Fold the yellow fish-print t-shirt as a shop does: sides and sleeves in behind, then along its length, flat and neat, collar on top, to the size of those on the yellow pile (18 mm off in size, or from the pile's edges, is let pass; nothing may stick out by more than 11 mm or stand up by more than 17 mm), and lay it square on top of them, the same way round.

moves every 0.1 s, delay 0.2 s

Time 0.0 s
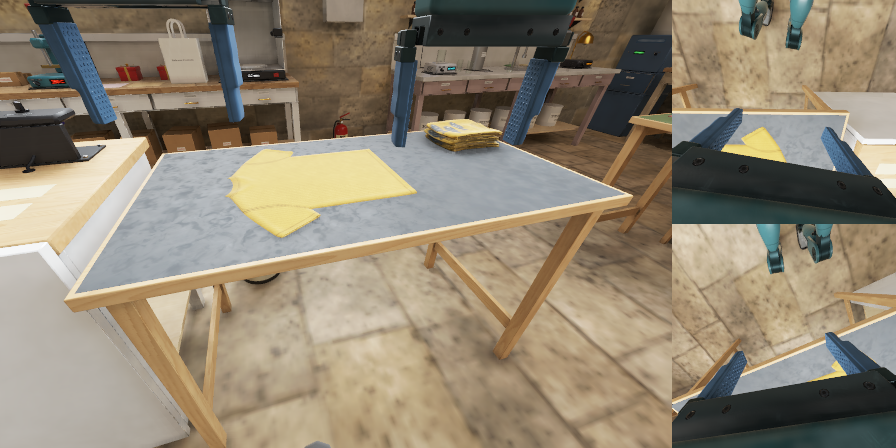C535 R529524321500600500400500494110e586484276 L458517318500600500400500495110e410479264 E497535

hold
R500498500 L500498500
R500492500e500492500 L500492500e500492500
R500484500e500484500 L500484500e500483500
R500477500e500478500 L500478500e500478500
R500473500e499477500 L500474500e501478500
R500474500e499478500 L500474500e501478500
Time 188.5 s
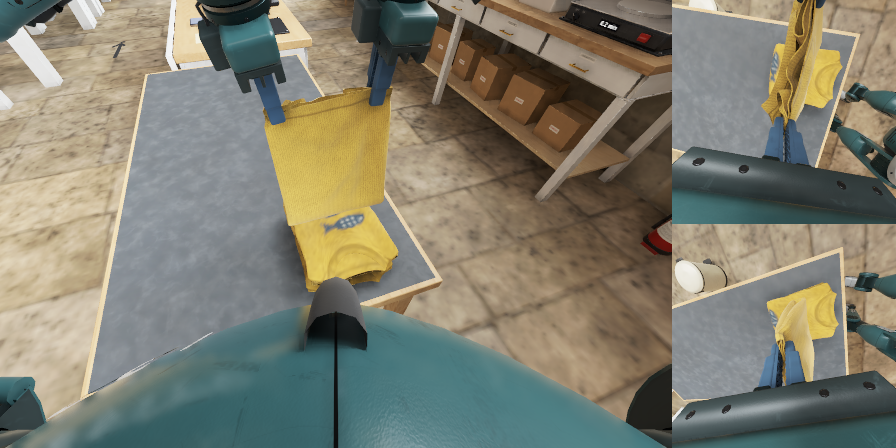C552 R512553351491599515528517406006e577496299 L476552339508597521528518406004e404523306 E500552

R494507520502500501500 L495507520502500501500
R495507519503500501500 L495507519
R495508519 L495508519502499500500
R495508519502500501500 L494509519503499500500
R495510519502500501500 L494510518503500501500
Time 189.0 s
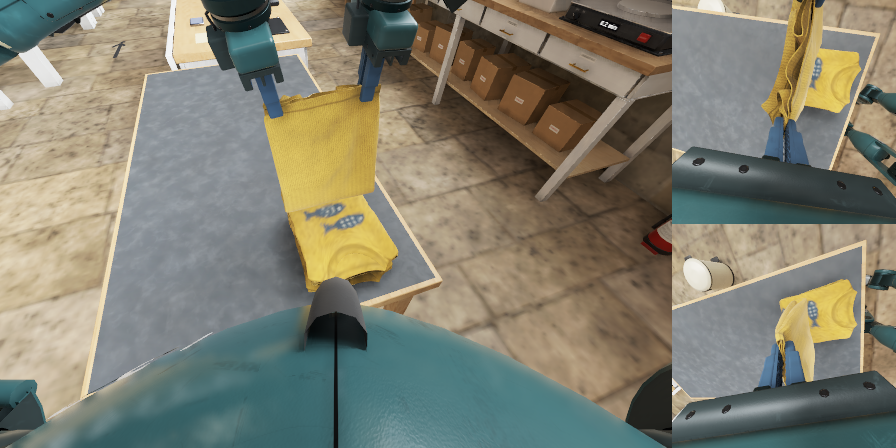C552 R509557361491598518528520406006e572500303 L474556349507597523527521406004e405525306 E500552

R495510518502500501500 L495510518
R495511517502500501500 L496511517502500501500
R496511517503500501500 L495512517
R496512516 L496511515502499500500
R496511514502500500500 L496510514502500501500
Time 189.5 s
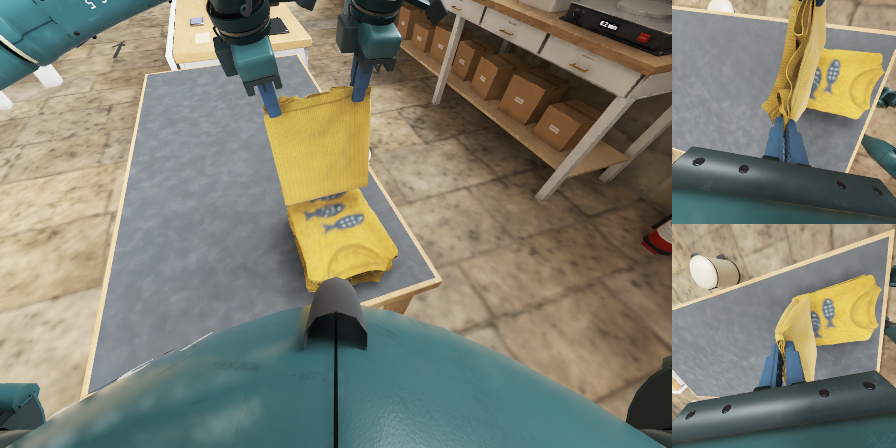C552 R507562371489597521528523407006e566505307 L471562359506596527527525407004e406528307 E500552

R497510512 L497510512502500501500
R498509510502500500500 L497510510
R498508509 L498508508502500500500
R498506507501499501500 L498506507
R498505506 L498505506
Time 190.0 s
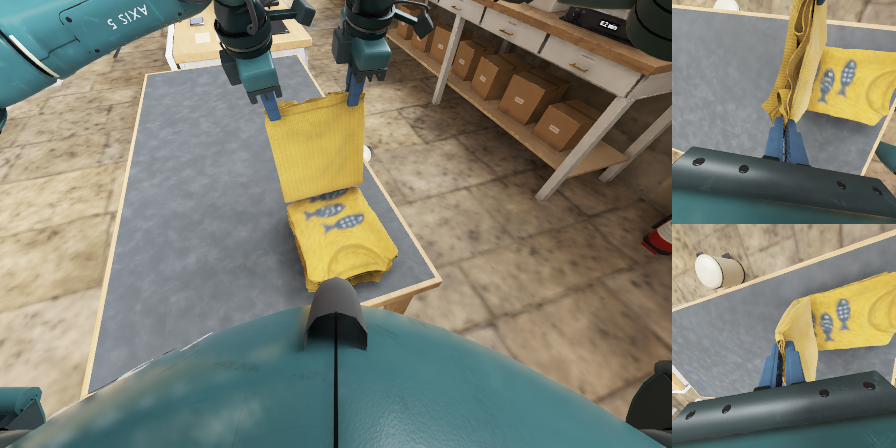C552 R505568378489596524528526407006e561510310 L470567366505595530527527408004e406531308 E500552

R499504504501500500500 L499504504
L500502502
R500500500
hold
L500500500
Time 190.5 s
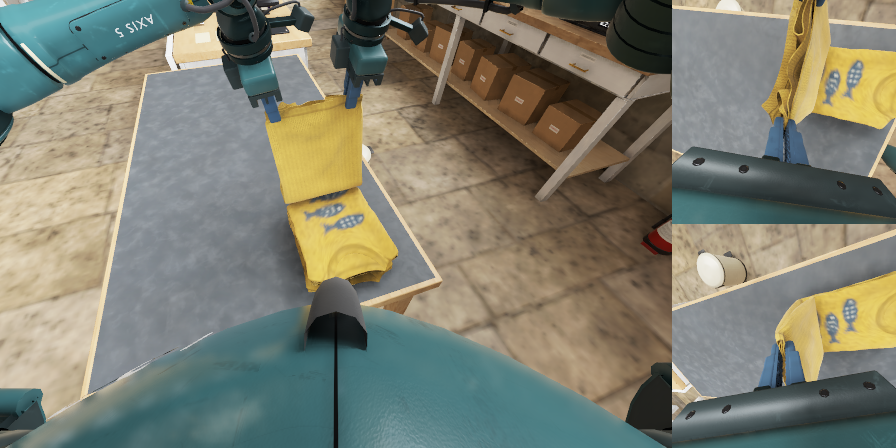C552 R504570380488596525528527408006e560512311 L469569368505595531527528408004e407532308 E500552

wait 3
R500501501 L500501501
R499502502 L499502502
R499503503 L499503503
R499504503 L499504503
R499505502 L499505502
R499506501 L499505501
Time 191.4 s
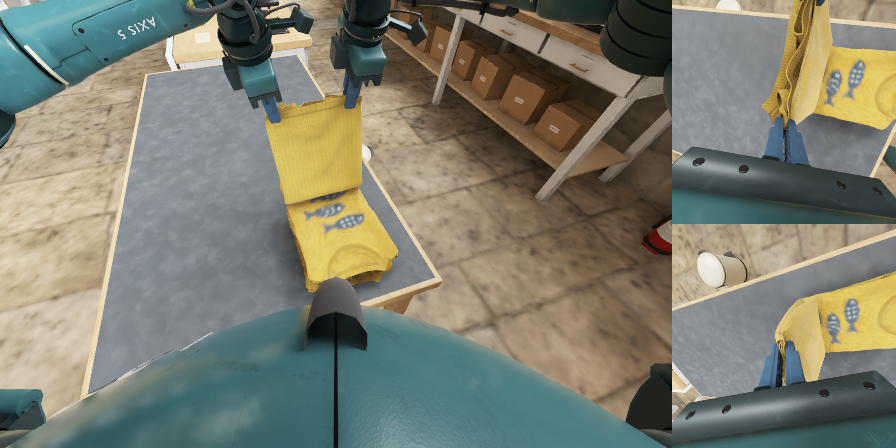C552 R504570381488596525528527408006e559513311 L469570369505595531527528408004e407532308 E500552

R500507500 L500506499
R502508497501500501500 L501507497501499501500
R504509493 L503509493502500501500
R505509489502500501500 L505510489502500501500
R505510487503500501500 L505511486502500501500
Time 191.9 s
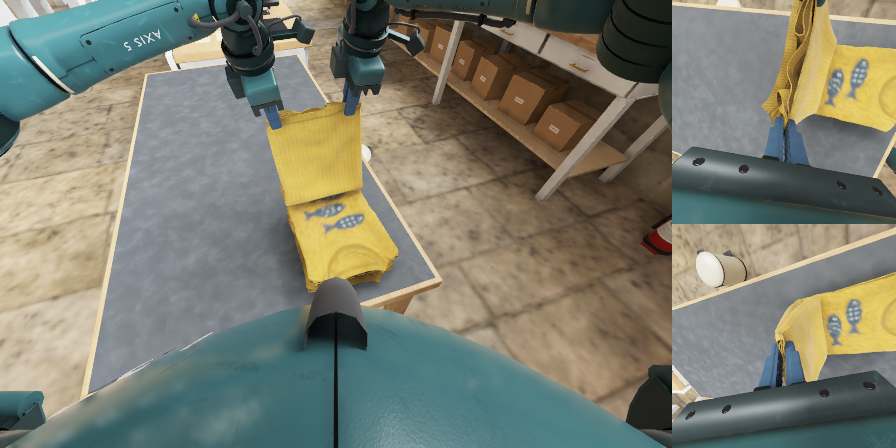C552 R504574381488596525528528408006e560514311 L469573369504595531528529408004e407534308 E500552

R505510485 L505511485503500501500
R505511485502500500500 L506511485
R505510486503500501500 L506511485502500500500
R506510485503500501500 L506510485502500501500
R506510484502500501500 L506510484503500501500
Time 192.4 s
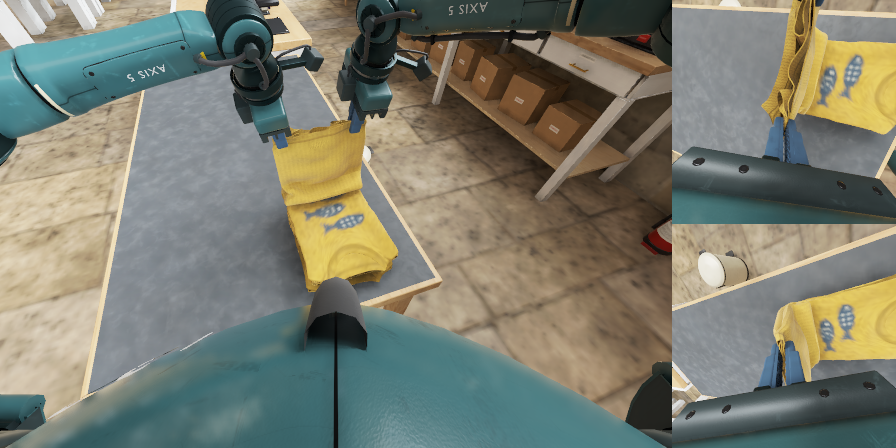C552 R507580373487595530527532409006e568512309 L472579361503594535527533410004e404536307 E500552

R506510484502500501500e510492494 L506510484503500501500
R506509484502500501500e510492494 L505510484503500501500
R505509484503500501500 L505509484502500501500
R506510484503500501500 L506510484502500501500
R506511484503500500500 L506510484503501501500
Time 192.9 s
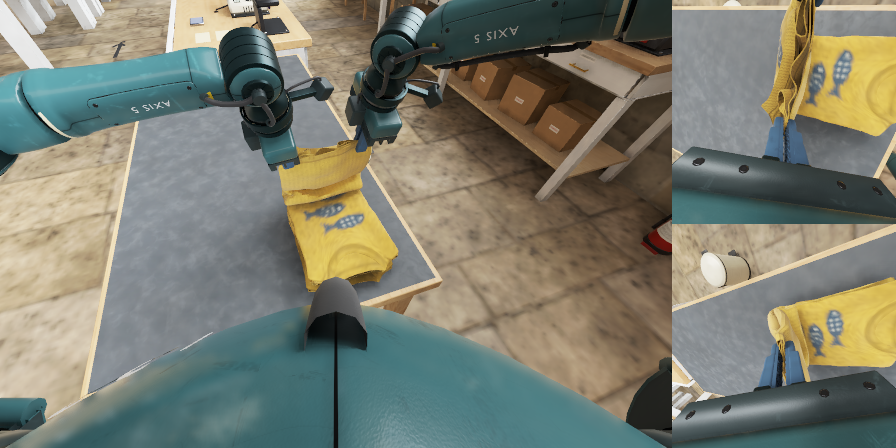C552 R510585365485593534526537411006e575509306 L475585353501592540526538411004e403539306 E500552

R506510485503500500500 L506510485503501501500
R506510485503500501500e512503497 L505510485503500501500
R506511484502501501500e516510498 L506511484503500501500
R506512484502501501500e517514499 L506512485503500501500
R506512485503500501500e517516499 L506512485503500501500
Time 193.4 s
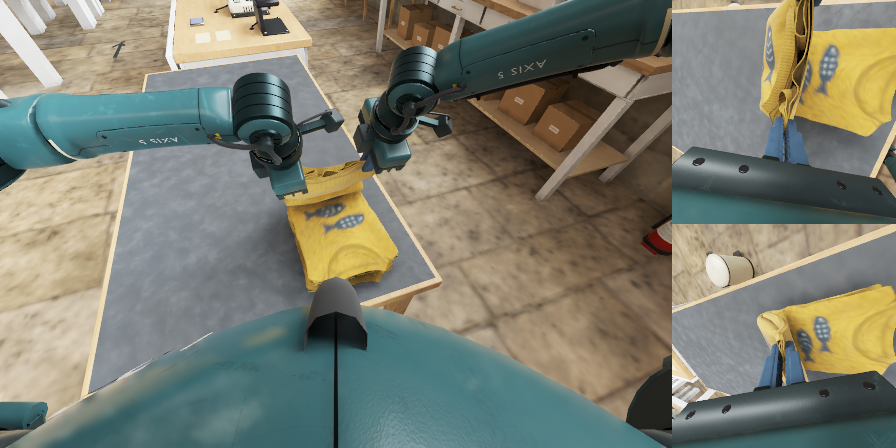C552 R513591357484591539525542413006e580508304 L478590345500589545525543413004e404541307 E500552

R506512485504500501500e516518499 L506512485503501501500
R506513485503501501500e518520498 L506512485503501501500
R506513485503501501500e517523498 L505513486504500501500
R506513486504501501500e515524498 L506512486504500501500
R506513486504500501500e515526497 L506513485503501501500
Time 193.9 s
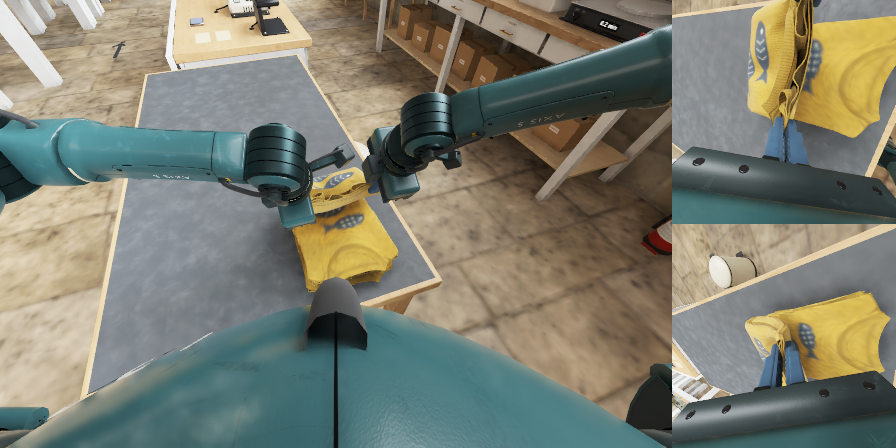C552 R516597348482588544523547415006e589516303 L481597337499587550523549416004e406545307 E500552

R506513486503500501500e515527496 L505513486503501502500
R506514486503501501500e517534494 L505513487504500502500
R505514488504501501500e516537493 L505513488504500501500
R505513489504501501500 L504513488504500501500
R504511490504500501500e511530491 L504512490503500501500
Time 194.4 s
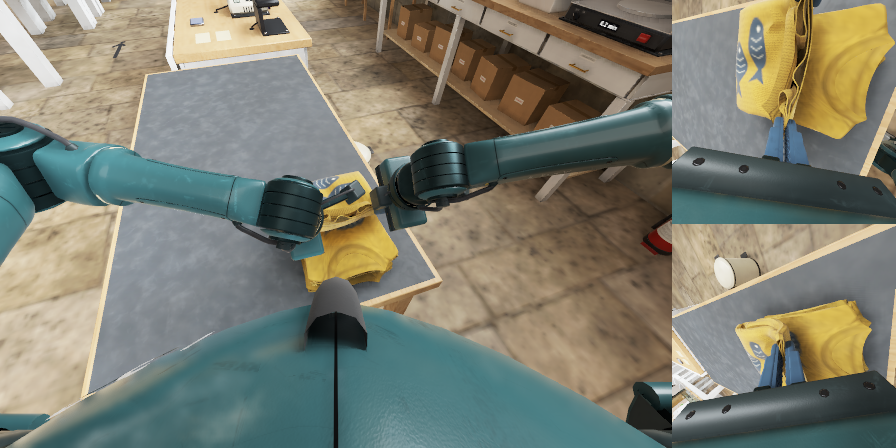C552 R519604341481585550522553418006e597531301 L483604330497583556522555419004e410549309 E500552

R503511491503500501500e511530490 L503511491503500501500
R504511492503500501500e509526490 L503510492503501501500
R503509493503500501500e506519492 L503509493503501501500
R503508493e505516493 L502508494502500501500e507504501
R502507494502500501500e504514494 L502506494e508498502
